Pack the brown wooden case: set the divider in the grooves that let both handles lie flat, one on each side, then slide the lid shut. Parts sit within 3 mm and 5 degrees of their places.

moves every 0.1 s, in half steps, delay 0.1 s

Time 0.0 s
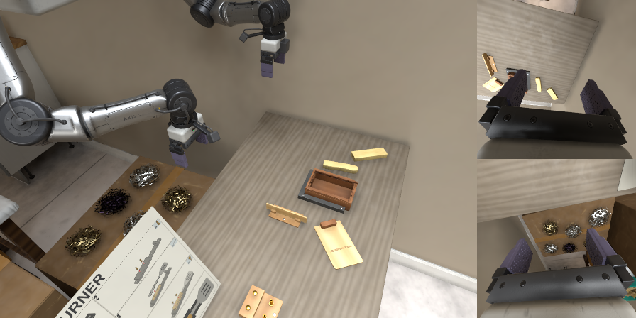C544 R458647410500600500451500413094e380595386 L525628487500600500549500587094e470594547

hold
R500490500500500498500
R502474500498500494500
R502446498496500488500
R504418498494500480500
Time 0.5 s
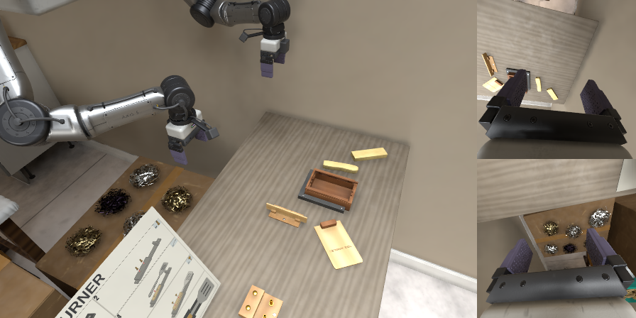C544 R458643410503600499451501413094e379595385 L525628487500600500549500587094e470594547

R504398498494500476500
R506392498492500476500
R506390498492500476500
R506390498494500474500
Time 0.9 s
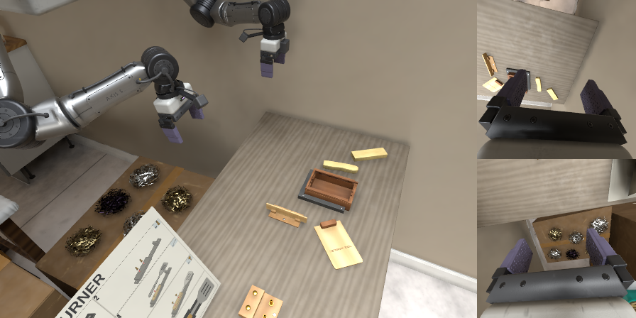C544 R459620410522597494452505413094e376591379 L525628487500600500549500587094e470594547

R504388500494500474500
R506388498492500474500e512472474
R506392498492500476500e516470476
R506400498494500478500e518474480
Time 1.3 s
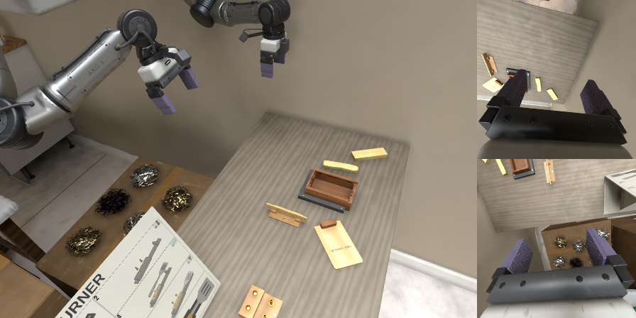C544 R460599409538592489453509412094e377587375 L525628487500600500549500587094e470594547

R504420500496500482500
R502446500498500488500
R502470500498500494500
hold
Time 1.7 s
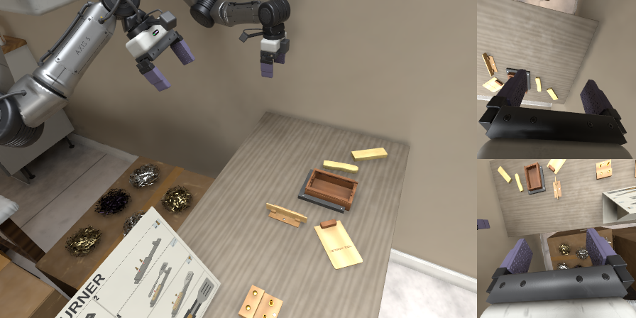C544 R460584409548587487454512412094e380583372 L525628487500600500549500587094e470594547

R500498500
hold
hold
B501500497
B504500490
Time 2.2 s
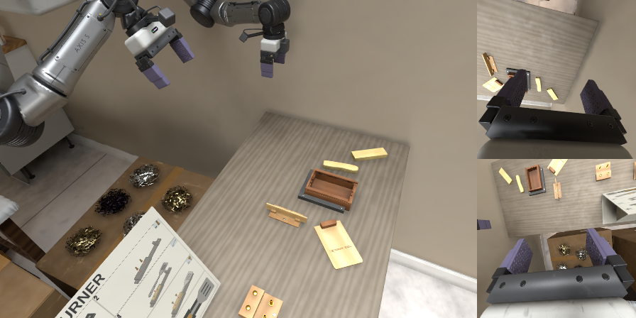C544 R460584409548587487454512412094e381582372 L525628487500600500549500587094e470594547

B508500479
B513500468
B517501457
B521501448
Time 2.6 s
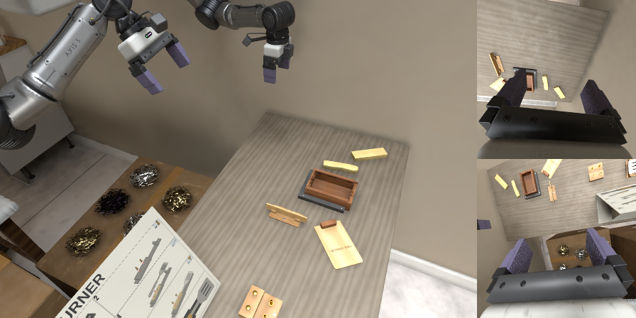C544 R458584401547587484448512415094e377582370 L527628475500600500555500584094e475594540

B524502440
B527504432
B530505426
B532507421
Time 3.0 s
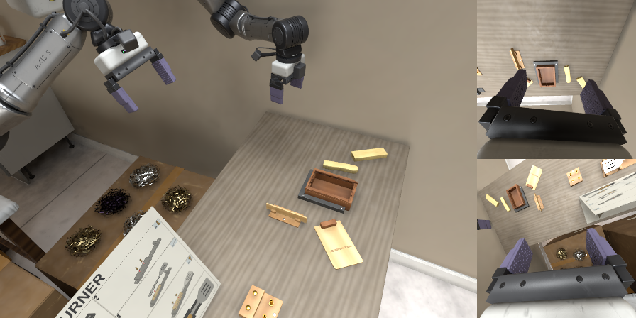C544 R449584383543587476434512426094e365582367 L531628443500600500569500572094e490594518

B532509418
B533511417
B532513416
B531516417
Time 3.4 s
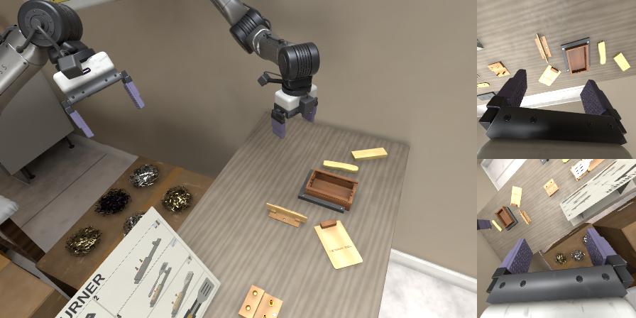C544 R435584364536587466418512444094e349582368 L528628403500600500584500554094e506594485

B529517420
B526517425
B523516430
B519516437
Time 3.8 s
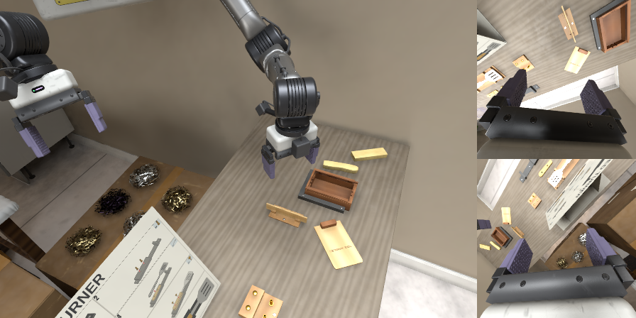C544 R420584351528587459408512464094e336582375 L519628368500600500594500534094e516594453

B516515444
B513513453
B510510463
B507508474
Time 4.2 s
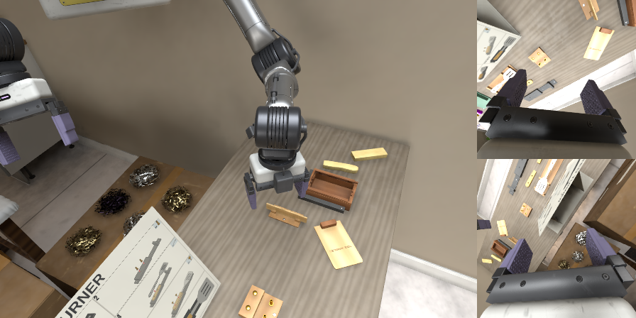C544 R408584347521587455403512478094e329582383 L509628348500600500598500519094e519594430

B504504485
hold
hold
hold
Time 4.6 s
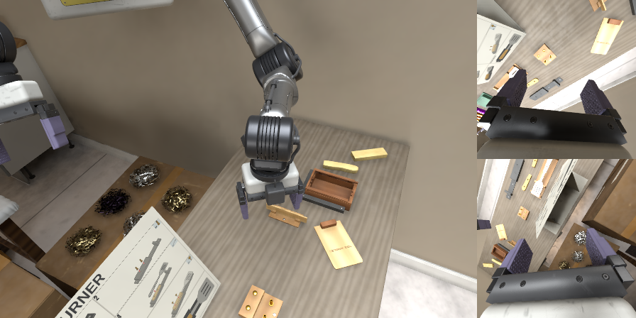C544 R405584346519587454402512482094e327582386 L506628344500600500599500515094e520594423

hold
hold
hold
hold
R500504500 L500504500
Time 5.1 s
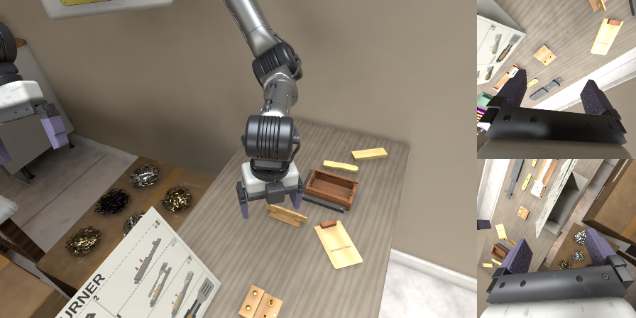C544 R405584346519587454402512482094e327582386 L506628344500600500599500515094e520594424

R500516500e500516500 L500516500e500516500
R500530500e500532500 L500530500e500532500
R500544502e500542500 L500542502e500544500
R500550500e498546504 L500550500e498544500
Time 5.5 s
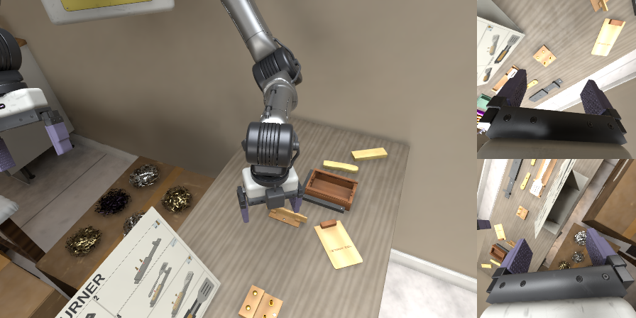C544 R405588346519587454402512482094e327586386 L506632344500600500599500515094e519597424

R498554498e496546506 L498554498e498544500
R498548500e498544502 L498550500e498544500
R500544500e500544500 L500544500e500544500
R502542500e502544500 L500542500e500544500
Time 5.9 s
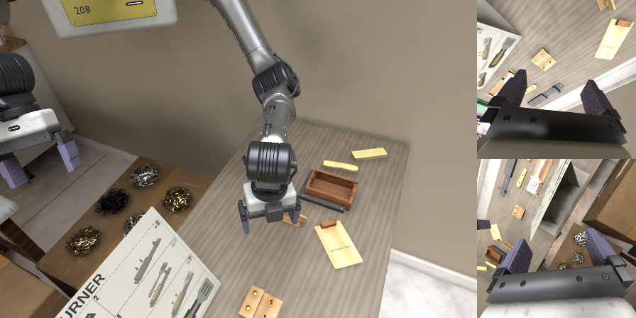C544 R405600346519587454402512482094e326597387 L506644344500600500599500515094e519609424

R500542500e500544500 L500542500e500542500
R500540500e500540498 L500540500e500542498
R500540500e500540498 L500540500e500542500
R500540498e500542498 L500540500e500542500
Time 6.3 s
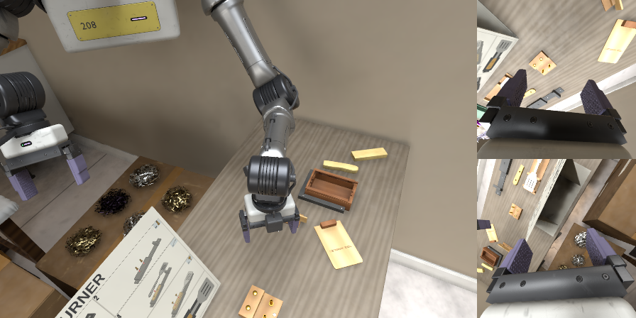C544 R405607346519587454402512482094e326604387 L506652344500600500599500515094e519615424

R500542500e500544500 L500542500e500542500
R500544500e500544500 L500544500e500544500
R500544500e500544500 L500542500e500542500
R500542500e500542500 L500540500e500542500
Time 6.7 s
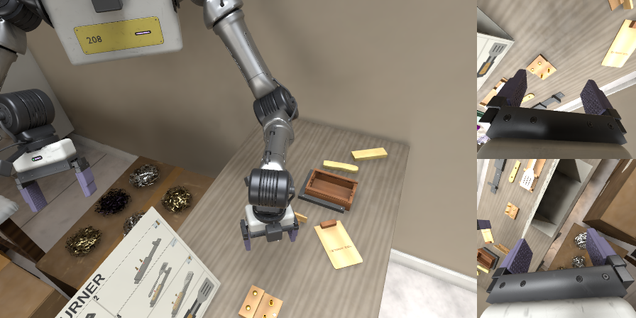C544 R405618346519587454402512482094e326615387 L506662344500600500599500515094e519626424

R500534500e502538496 L500534500e502540498
R500522500e502530494 L500524500e502534498
hold
hold
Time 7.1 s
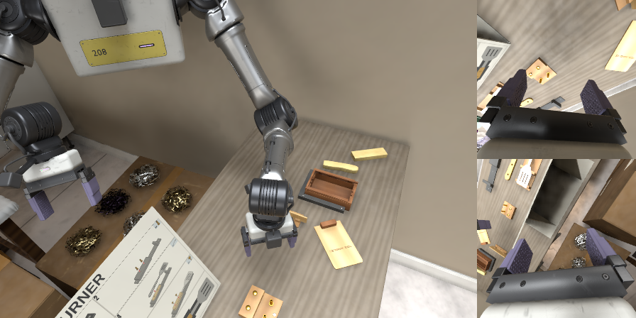C544 R405623346519587454402512482094e327621386 L506667344500600500599500515094e519632424

hold
hold
L500502500
L502502502500504500460
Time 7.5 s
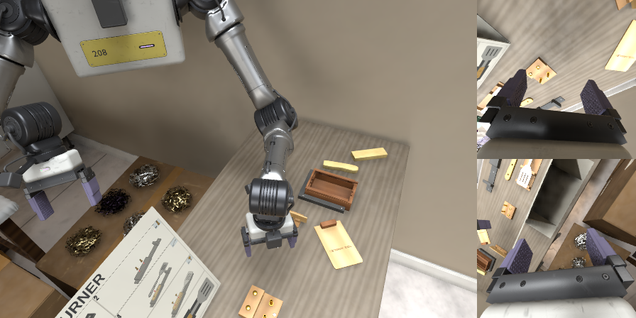C544 R405622346519587454402512482094e327621386 L506666344500600500599500515094e519633424

L506504508500514500460
L514508522500532500460
L524514540500558500500
L534520554500582500460
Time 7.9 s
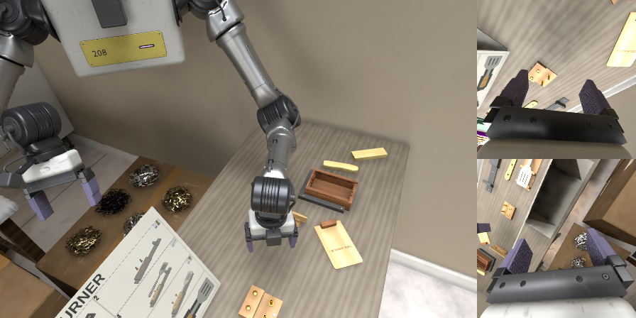C544 R405622346519587454402512482094e327621386 L509668348500600500600500492080e524632428

L540524564500596500460
L542524568500602500460
L542524570502606500460
L542524570502606500500
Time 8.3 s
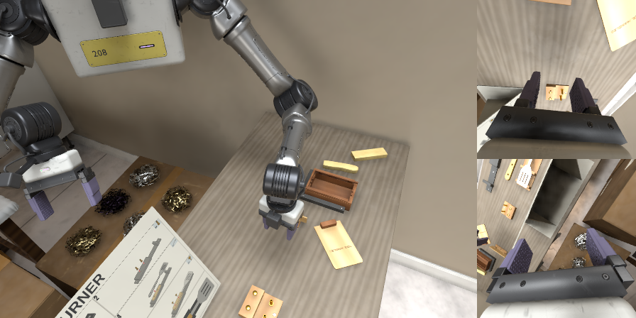C544 R405622346519587454402512482094e327621386 L516672360501600500576499435048e535629437

L542524568500606502500
L540524568500604502500
L542526570500604500500
L540530566500602500500
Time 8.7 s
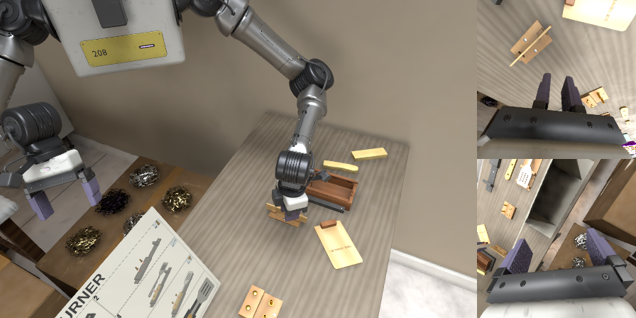C544 R405622346519587454402512482094e327621386 L525678376500600500502500400022e551617453

L536538558500590500500
L528544546500570500500
L516542526500542500500
L506534510500518500500
